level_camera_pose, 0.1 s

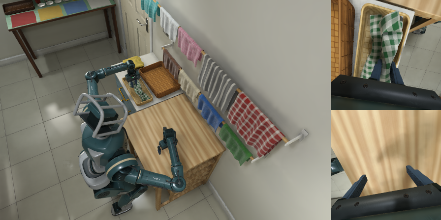R 61 1419 695, -1 100 -1, 88 1 48, 110. L -210 1416 1270, 8 99 -11, -88 1 -48, 22. Base. Camera 1510, 3 81 59, 100 -3 0
R515855424499600499588501548110 L447854568508599489412501452022 B500500500

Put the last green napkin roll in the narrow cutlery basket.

L447856567508599489412501452021
